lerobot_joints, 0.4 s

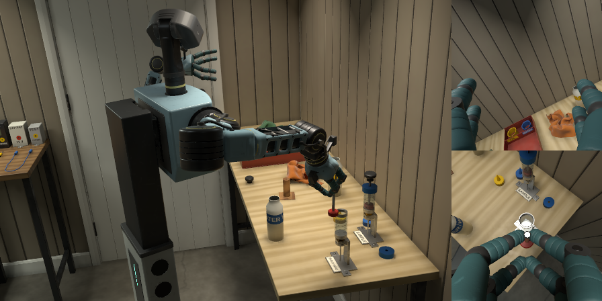R joints 67 133 -72 143 107 -48 76, 325 -382 297, 48 19 -85, 37 -93 1, 2, tips 18 -9 131, 19 10 132, -19 4 131, -19 -7 131. L joints -15 37 72 133 108 -73 43, 368 389 515, 88 -47 -7, -46 -78 -43, 112, tips 19 66 131, 19 -66 131, -19 -66 131, -19 66 131. Torso joints 781. Base. Camera -435 -1293 902, 41 83 -38, 88 -47 -8
{"right_j1.pos": 67.4, "right_j2.pos": 132.8, "right_j3.pos": -72.4, "right_j4.pos": 142.8, "right_j5.pos": 106.9, "right_j6.pos": -47.8, "right_j7.pos": 76.0, "right_grip.pos": 2, "right_thumb_x.pos": 18.0, "right_thumb_y.pos": -8.6, "right_thumb_z.pos": 131.3, "right_index_x.pos": 18.6, "right_index_y.pos": 9.9, "right_index_z.pos": 131.6, "right_middle_x.pos": -18.6, "right_middle_y.pos": 4.2, "right_middle_z.pos": 130.8, "right_ring_x.pos": -18.6, "right_ring_y.pos": -6.8, "right_ring_z.pos": 130.6, "left_j1.pos": -14.9, "left_j2.pos": 37.3, "left_j3.pos": 71.7, "left_j4.pos": 133.0, "left_j5.pos": 108.1, "left_j6.pos": -73.4, "left_j7.pos": 43.5, "left_grip.pos": 100, "left_thumb_x.pos": 18.6, "left_thumb_y.pos": 66.1, "left_thumb_z.pos": 131.0, "left_index_x.pos": 18.6, "left_index_y.pos": -66.1, "left_index_z.pos": 131.0, "left_middle_x.pos": -18.6, "left_middle_y.pos": -66.1, "left_middle_z.pos": 131.0, "left_ring_x.pos": -18.6, "left_ring_y.pos": 66.2, "left_ring_z.pos": 131.0, "t1.pos": 781.3, "forward.pos": 0.0, "left.pos": 0.0, "turn_left.pos": 0.0}

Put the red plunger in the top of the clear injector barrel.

{"right_j1.pos": 62.2, "right_j2.pos": 121.6, "right_j3.pos": -66.7, "right_j4.pos": 139.8, "right_j5.pos": 99.1, "right_j6.pos": -47.4, "right_j7.pos": 88.4, "right_grip.pos": 0, "right_thumb_x.pos": 17.9, "right_thumb_y.pos": 1.8, "right_thumb_z.pos": 127.0, "right_index_x.pos": 20.6, "right_index_y.pos": -8.7, "right_index_z.pos": 122.8, "right_middle_x.pos": -18.6, "right_middle_y.pos": -11.1, "right_middle_z.pos": 122.7, "right_ring_x.pos": -18.6, "right_ring_y.pos": 7.4, "right_ring_z.pos": 123.5, "left_j1.pos": -14.9, "left_j2.pos": 37.3, "left_j3.pos": 71.8, "left_j4.pos": 133.1, "left_j5.pos": 108.2, "left_j6.pos": -73.5, "left_j7.pos": 43.4, "left_grip.pos": 100, "left_thumb_x.pos": 18.6, "left_thumb_y.pos": 66.1, "left_thumb_z.pos": 131.0, "left_index_x.pos": 18.6, "left_index_y.pos": -66.2, "left_index_z.pos": 131.0, "left_middle_x.pos": -18.6, "left_middle_y.pos": -66.2, "left_middle_z.pos": 131.0, "left_ring_x.pos": -18.6, "left_ring_y.pos": 66.2, "left_ring_z.pos": 131.0, "t1.pos": 781.3, "forward.pos": 0.0, "left.pos": 0.0, "turn_left.pos": 0.0}
